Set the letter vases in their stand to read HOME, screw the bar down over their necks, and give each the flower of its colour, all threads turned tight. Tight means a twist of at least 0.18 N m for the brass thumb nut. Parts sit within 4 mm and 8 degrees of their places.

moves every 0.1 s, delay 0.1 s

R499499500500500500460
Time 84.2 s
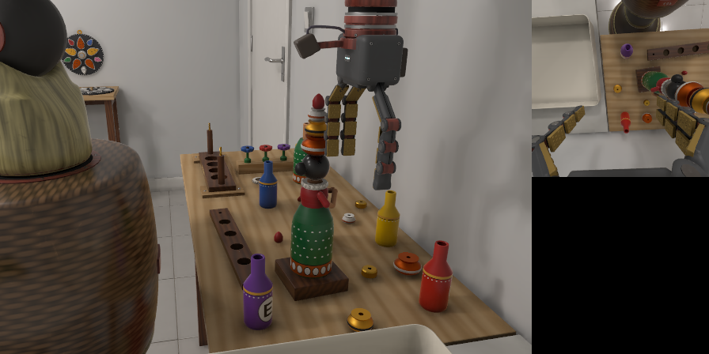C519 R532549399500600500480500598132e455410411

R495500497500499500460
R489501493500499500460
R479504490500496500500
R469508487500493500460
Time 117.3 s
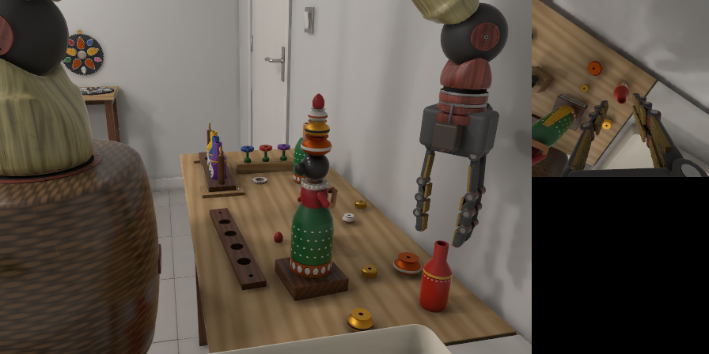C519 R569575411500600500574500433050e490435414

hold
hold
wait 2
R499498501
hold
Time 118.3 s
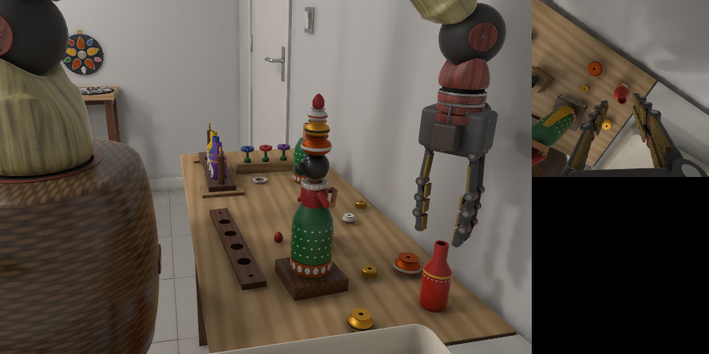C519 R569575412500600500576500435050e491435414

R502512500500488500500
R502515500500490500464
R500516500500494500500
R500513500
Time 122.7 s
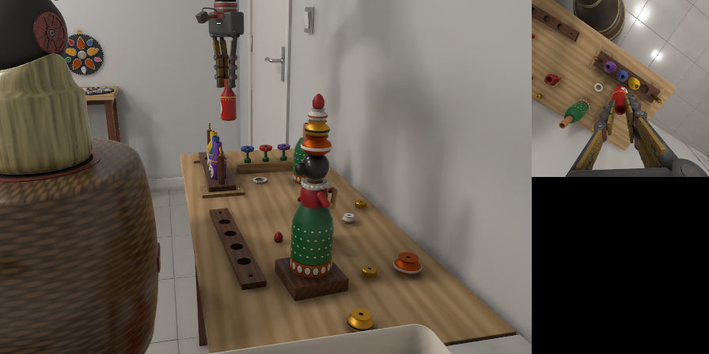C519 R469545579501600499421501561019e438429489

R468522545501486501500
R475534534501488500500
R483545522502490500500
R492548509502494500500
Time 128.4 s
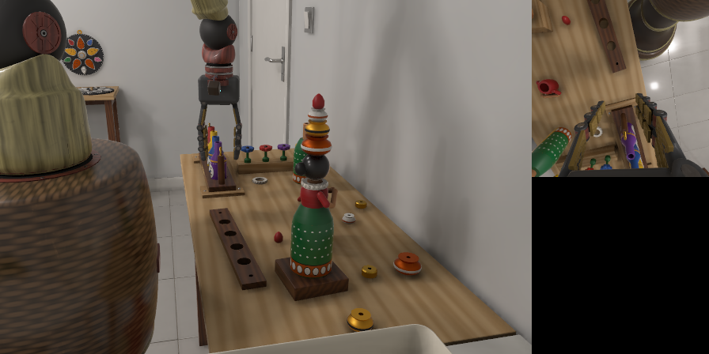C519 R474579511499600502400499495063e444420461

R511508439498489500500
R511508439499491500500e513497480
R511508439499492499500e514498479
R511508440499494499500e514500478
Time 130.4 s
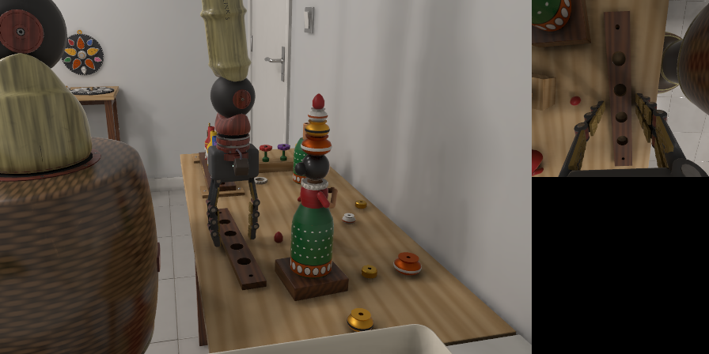C519 R484606462499600500404499471063e467434451

R499500499
hold
R499499499
hold
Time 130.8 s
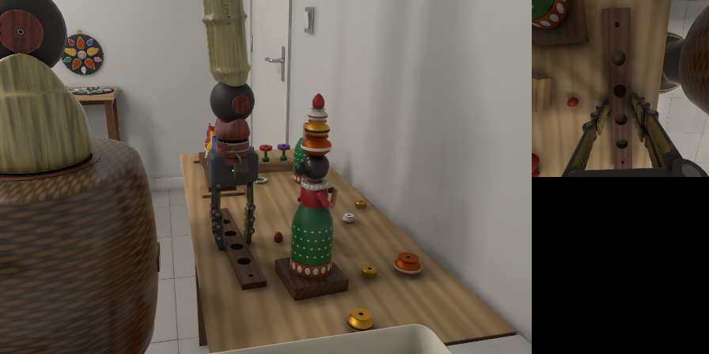C519 R484606462500600500404500471044e467434451

hold
hold
R499491499
R499481500
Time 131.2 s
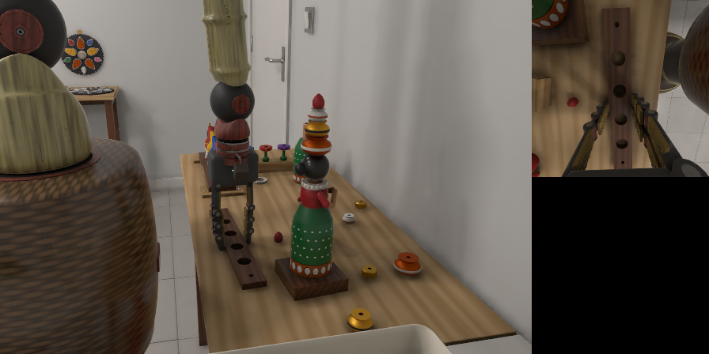C519 R484606462500600500404500471043e466433450

R499467503
R497457507
R493452517500501500500
R489453528
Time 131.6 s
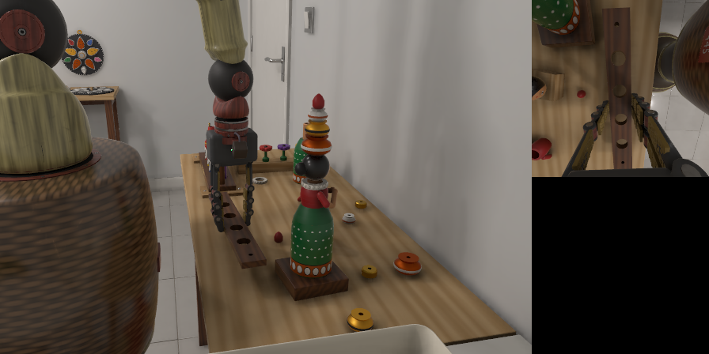C519 R483591465500600501404500472043e454421446

R486460541500501501500
R484467549
R483473554500501501500
R483477557
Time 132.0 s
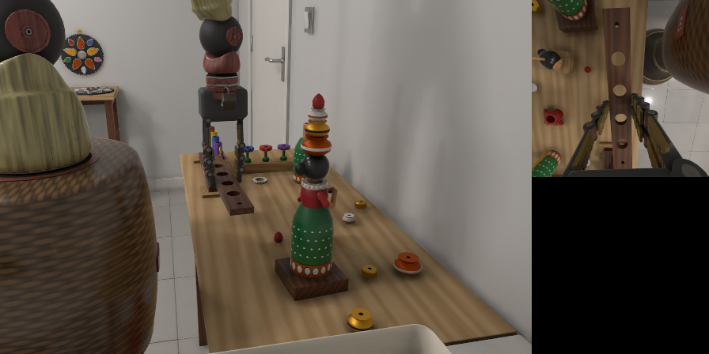C519 R477575484500600500404500473043e442413449

R483481559
R484484560502501501500
R487489561
R489493562
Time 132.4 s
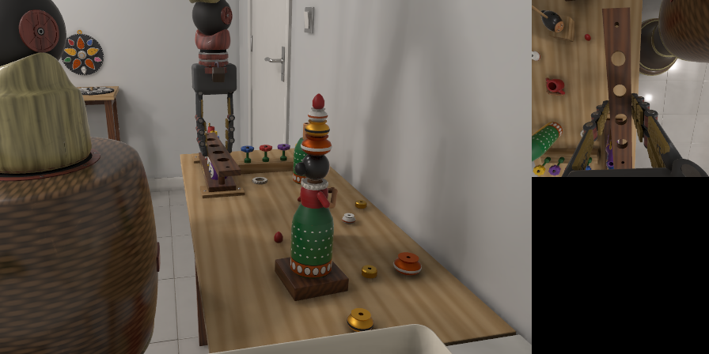C519 R471568510500600500403500475043e438414459

R490497563501501501500
R491498564
R492499563501501500500
R492499563502501500500
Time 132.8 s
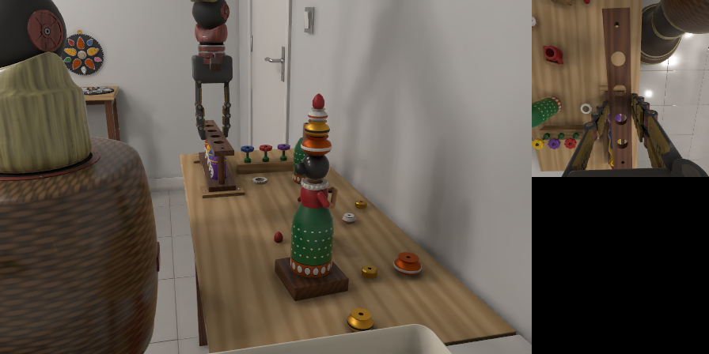C519 R467567537499600499403499476043e438421475

R492500563502501500500
R492501561
R494503554501501500500
R495505544
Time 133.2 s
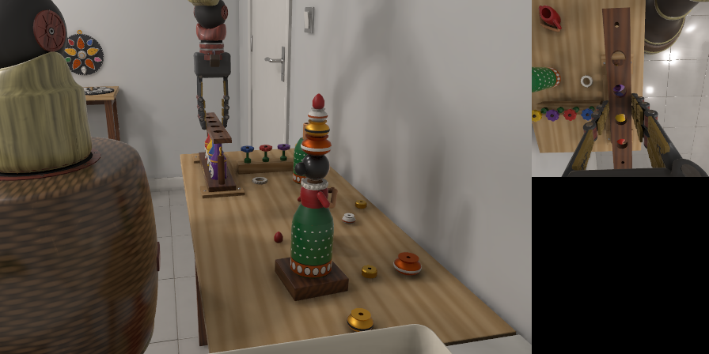C519 R464568564499600500403499477043e438431490

R496509525
R498513508502500500500
R499509499
hold
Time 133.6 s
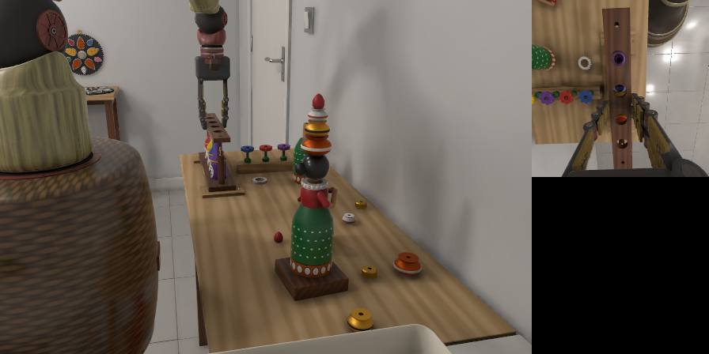C519 R463573574499600501403499477043e438436495

hold
hold
hold
hold
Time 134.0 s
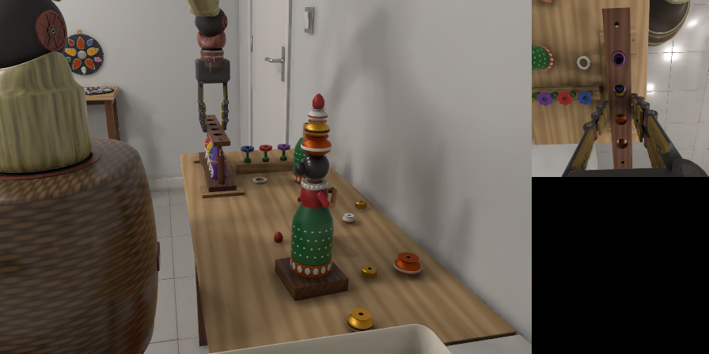C519 R463573574499600501403500477043e438437495

R500499498
R500500498500501500500
R500501498
R500502499
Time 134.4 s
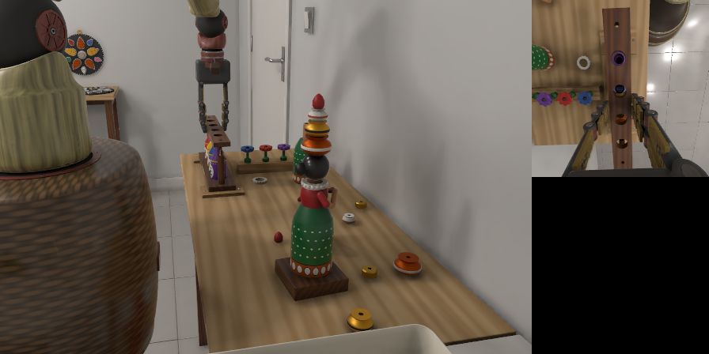C519 R463574573499600501402499478043e438437495

R499504499
R499507498
R499508498
R499509498
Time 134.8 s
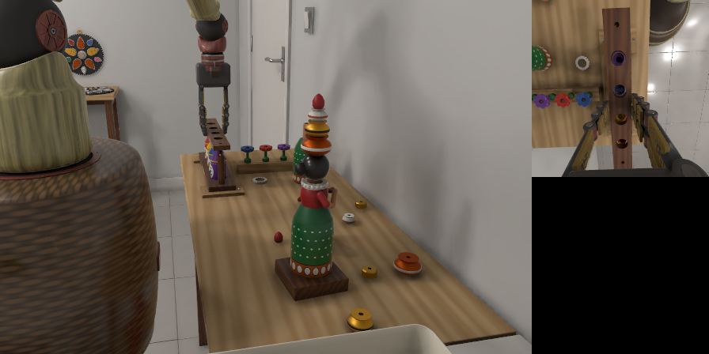C519 R463577573499600501402499478043e439439496

R499508499
R499507499
R500503499
hold
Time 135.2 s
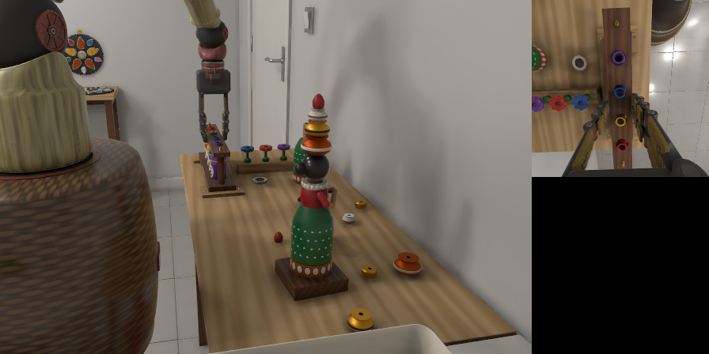C519 R463581573499600501402499478043e439441498

hold
R499499499500500500515
hold
hold
hold
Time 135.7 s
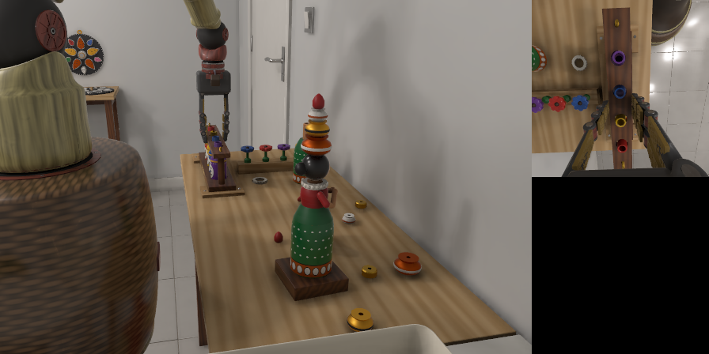C519 R463581573499600501402499478044e439441498

hold
hold
hold
hold
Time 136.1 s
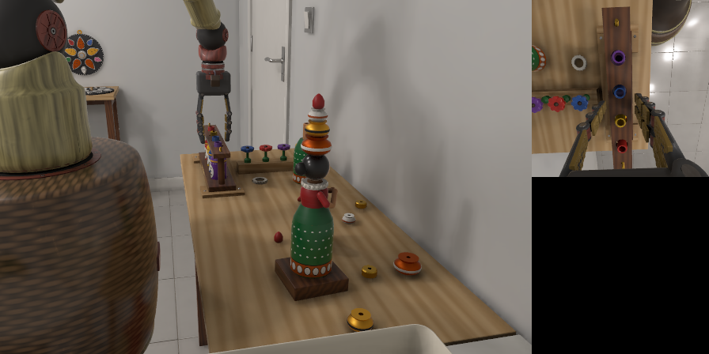C519 R463582573499600500402499478058e439441498

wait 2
R500490499
R500481499
R501473497501501500500
R503471492500503500490
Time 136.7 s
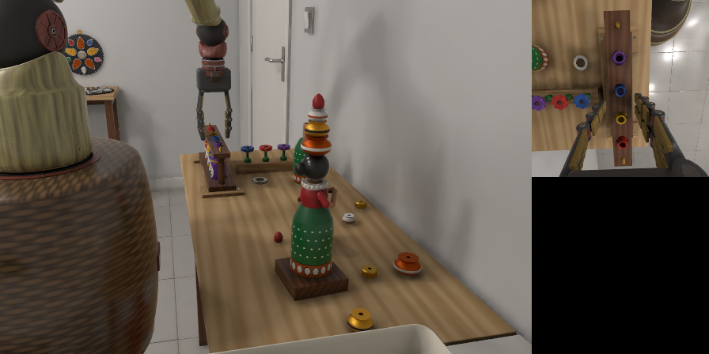C519 R463577574499600501402499478058e439437495

R514476479500506500500
R527486466500508500500
R535494456499511500500
R538497453499513500500
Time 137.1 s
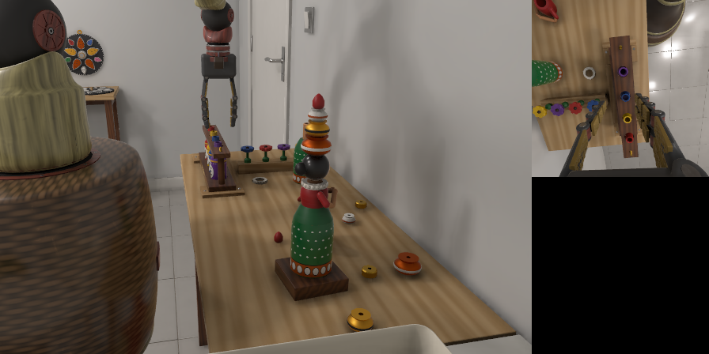C519 R472569563499600502401499488058e443430486

R537499452499516499500
R537500451499519499500
R537501451499523499500
R538501452499526499500
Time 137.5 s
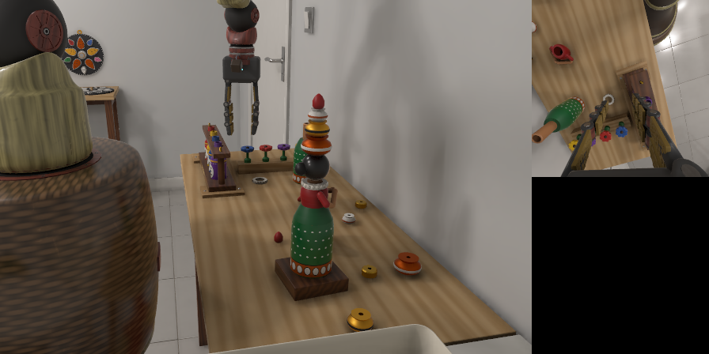C519 R489569542499600501401499515048e450426475

R538503452499529499500
R538504453499532499500
R538504453500535499500
R537505452500536500500
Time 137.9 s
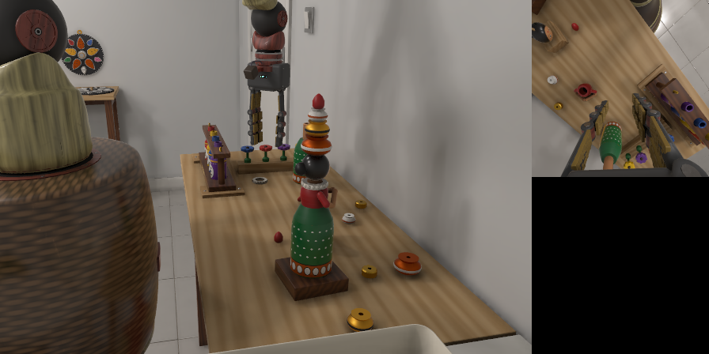C519 R506571522500600501418499557048e459425466

R537506451499537500500
R537507451499538499500
R535508451499538499500
R532509449499536499500
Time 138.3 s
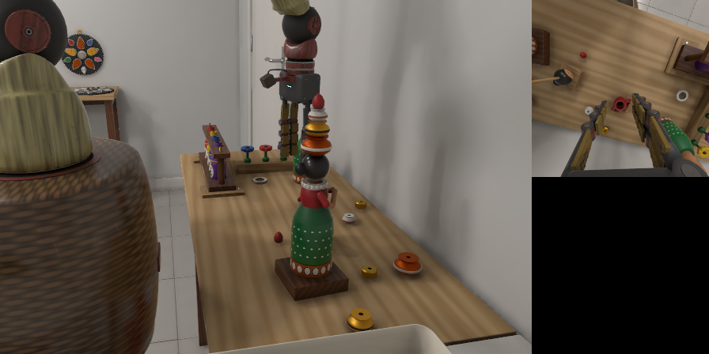C519 R522575501500600501461499592048e468426456

R530509448499534499500
R527510446499532499500
R523512445499529500500
R520513444499525500500
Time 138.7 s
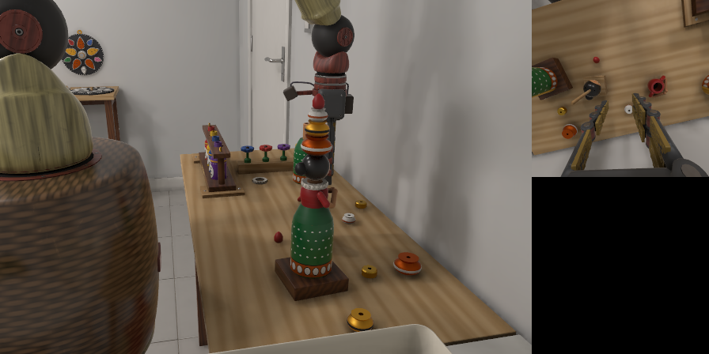C519 R535580478500600501510499599048e476429446

R518514443499522499500
R515515443499519499500
R513515443499515499500
R513515445499512499500
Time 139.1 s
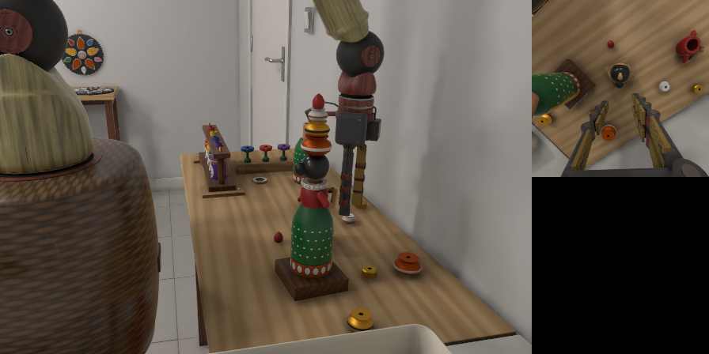C519 R543587453500600501541499591048e483432434

R511515452499510500500
R509515462499508500500
R505515479
R501514494499502499500
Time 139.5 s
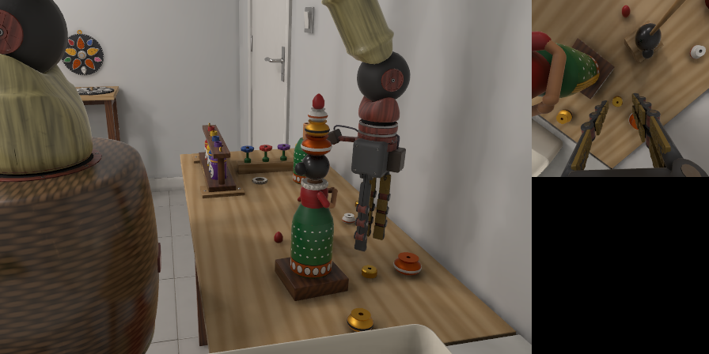C519 R547594434499600500554500584048e489438426

R499508501
R499502501
hold
hold
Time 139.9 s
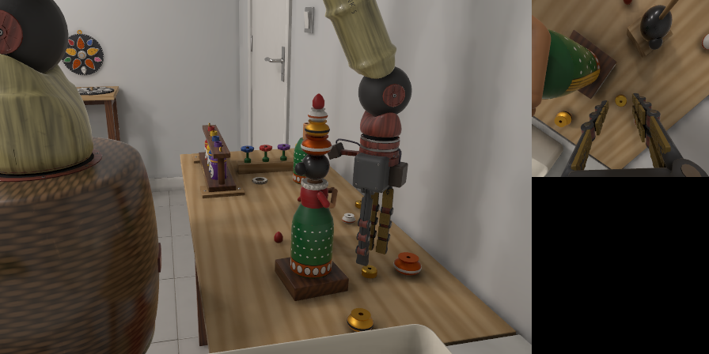C519 R547597434500600500555500584048e490439426

R500503499
R502509499
R502514499
R501515499500500500474
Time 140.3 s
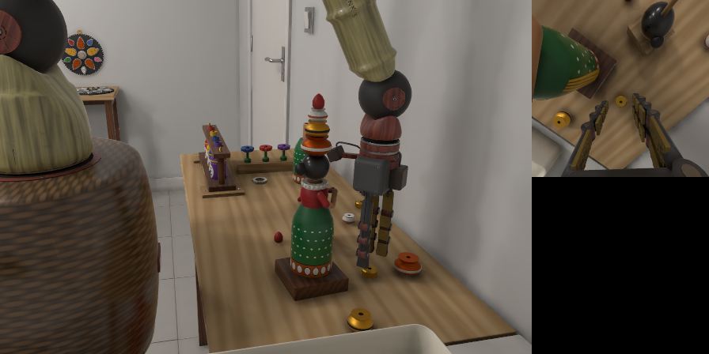C519 R548600434500600500555500584048e493442427

R500513499
R499510499
R498505499
hold
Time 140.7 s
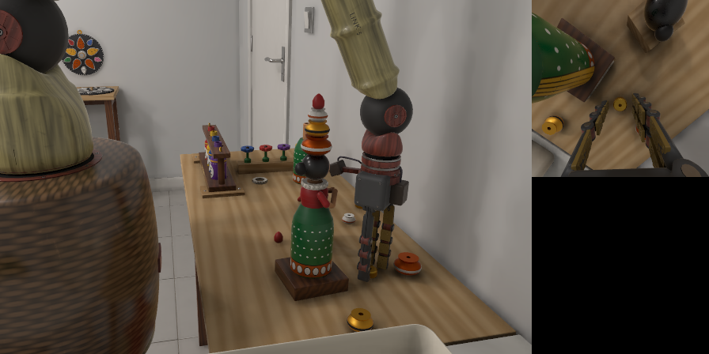C519 R548606434500600499555501584043e495446427

hold
hold
hold
hold
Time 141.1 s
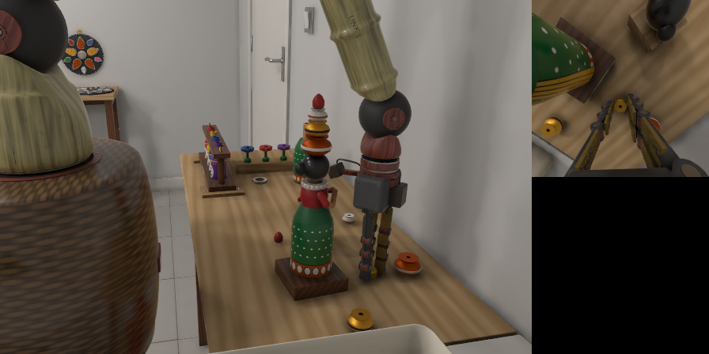C519 R548606434500600499555500584027e495446427

R500498500501500500494
hold
hold
hold
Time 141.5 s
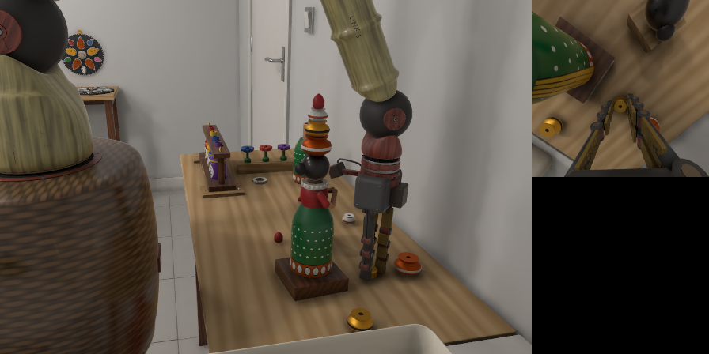C519 R548606434500600500555500584027e495446427

hold
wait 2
R499491500500499500490
R499482501500497500500
R497474510500492500500
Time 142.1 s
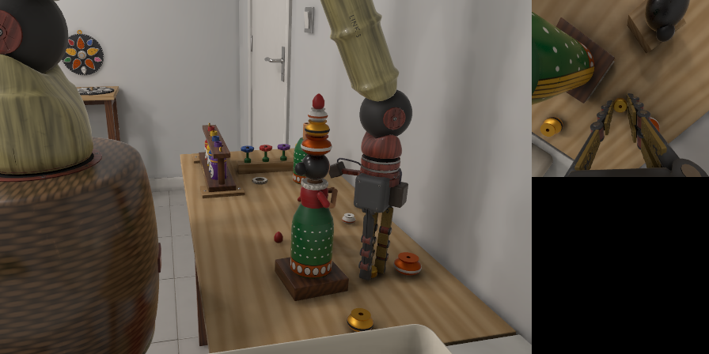C519 R548604434500600500554500584026e493443427

R493471521500486500500
R491469535500479500500
R488469545500472501500
R487471549500465500500
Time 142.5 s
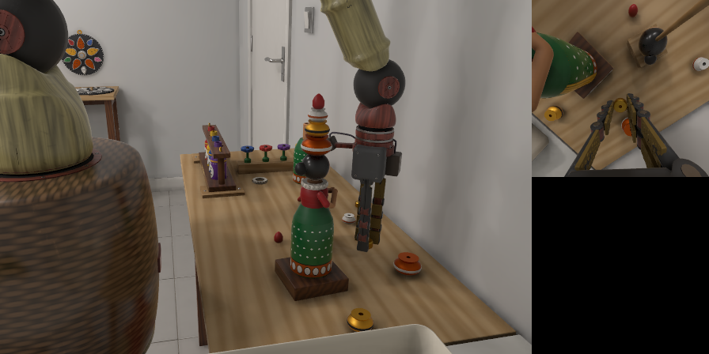C519 R545592445500600500530500595026e485435434

R486473548500460501500
R485476542501458501500
R485479537501458501500
R485482532501458501500
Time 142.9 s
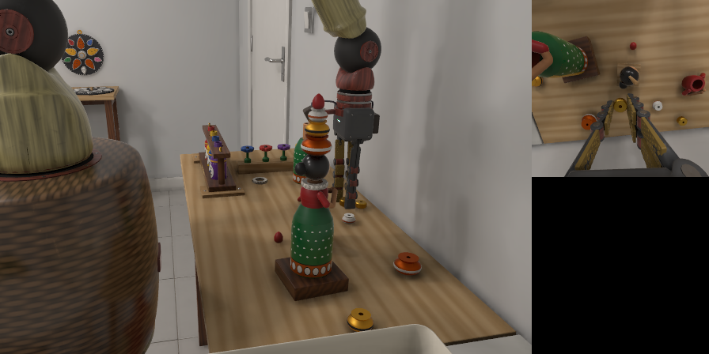C519 R539581465500600499472501596026e477428443

R484485529501457501500
R483487527501457500500
R482489525501458500500
R481490524500458501500
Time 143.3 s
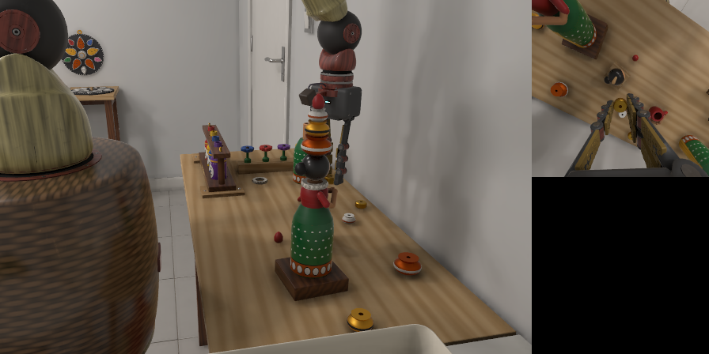C519 R532575479501600500419501559026e471425448

R481491522500457501500
R481492521501457500500
R480492520501457500500
R479493520500457501500
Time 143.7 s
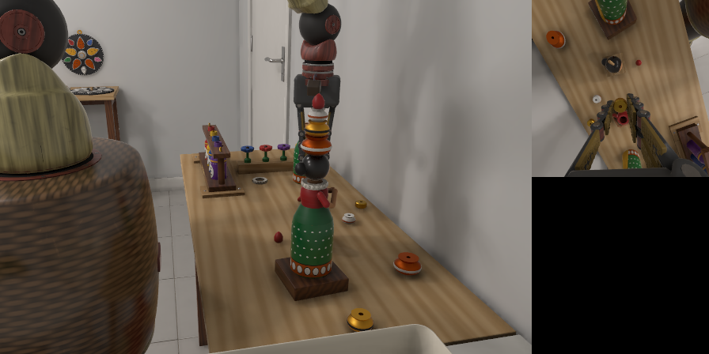C519 R524572489500600500400500498026e465423452

R479493520500458501500
R479494520501458501500
R478494519501457501500
R477495519500457500500
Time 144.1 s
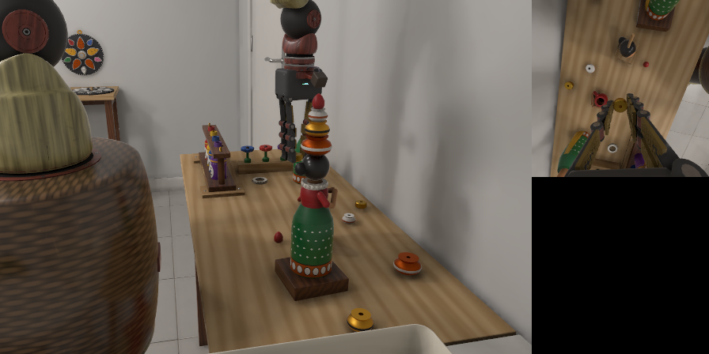C519 R515570498500600500421500438026e460421456

R476495521501458500500
R475495522501458501500
R474495523500457501500
R471495525500457500500
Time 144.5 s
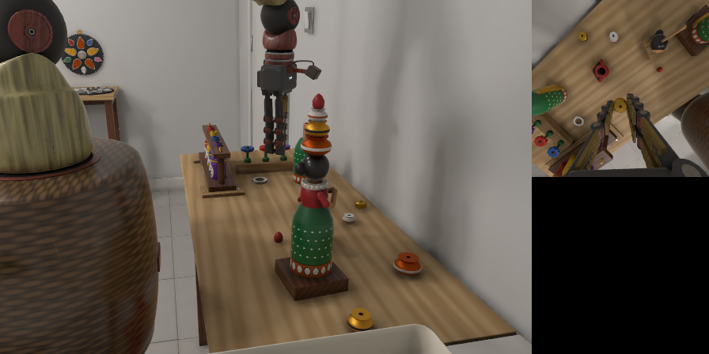C519 R505569508500600500474500403026e454420460

R468496528501458501500
R464497531501458501500
R460497534501459501500
R457498536500464501500
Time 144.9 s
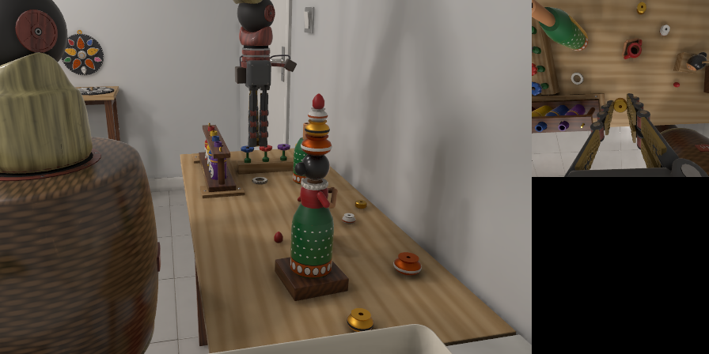C519 R490568521500600499538499407026e447420466

R457499536500469501500
R463501532501476501500
R471504524501483501500
R484509513501489501500
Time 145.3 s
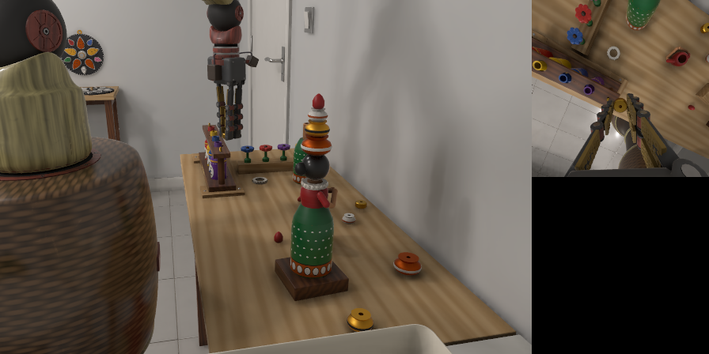C519 R473569537500600499573499431026e440422474

R495512503501494500500
R500507498
R500501498
hold
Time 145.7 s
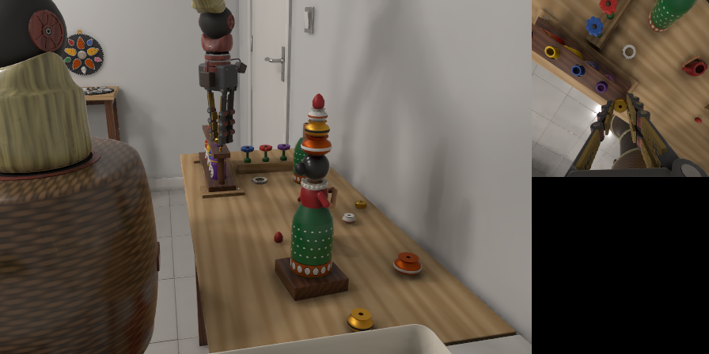C519 R471573539500600500578500438026e441424476

hold
hold
R500499499501500501500
R501500499
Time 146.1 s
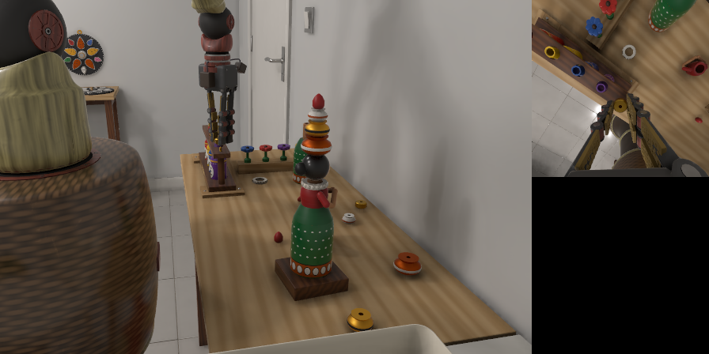C519 R470573539500600500578500438026e441424476

R500501499501500500500
R499502499
R499502499
R499502498
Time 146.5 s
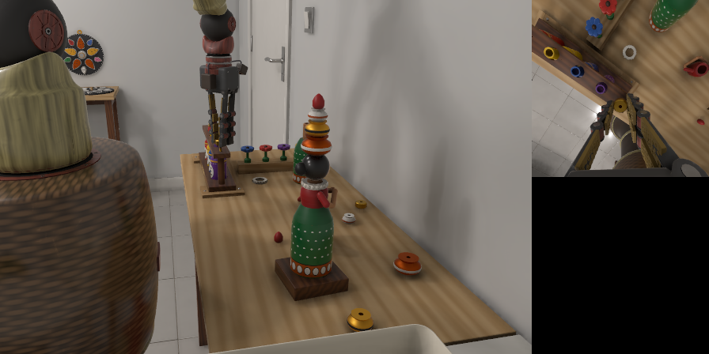C519 R471575539500600501578501438026e441425477

R499501499
R499501499
R499500499
hold
